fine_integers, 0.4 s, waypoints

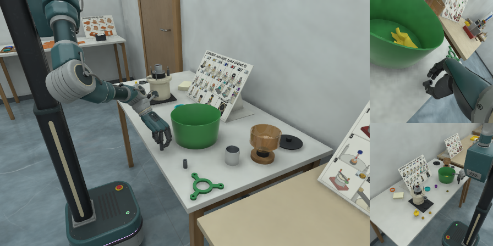R 298 -316 777, -2 -1 -100, 52 -86 0, 22, tips 16 30 124, 23 66 125, 6 67 125, -10 40 65, -21 39 59. Base. Camera 36 -1141 1333, 36 80 -48, 90 -43 -4
29800,-31648,77690,30226,8420,-291,2175,1552,2994,12354,2341,6615,12508,650,6724,12456,-998,4021,6520,-2108,3924,5876,0,0,0

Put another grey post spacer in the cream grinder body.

29866,-31729,77272,30221,8408,-282,1176,1530,3292,12409,2341,5858,12546,649,6003,12520,-979,4026,6677,-2064,3924,6008,9,3,2
